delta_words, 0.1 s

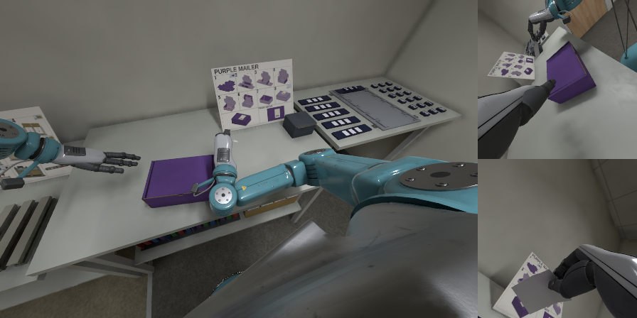R -48 373 397, 2 50 87, 2 -87 50, 0, tips 15 43 123, 19 52 125, 4 51 125. L -436 429 293, -16 99 5, -84 -11 -52, 28, tips 55 -104 74, 26 -141 101, 4 -153 102. Base. Head -33 50. Camera 558, 0 77 64, 100 0 0

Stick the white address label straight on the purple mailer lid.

R left 50 up 1 near 26 tipaway 0t498524488i500483492m501490495 L right 1 down 1 away 5 tipaway 3 cw 5 tipleft 2 close 1t501500501i500501500m500500500 B500500500
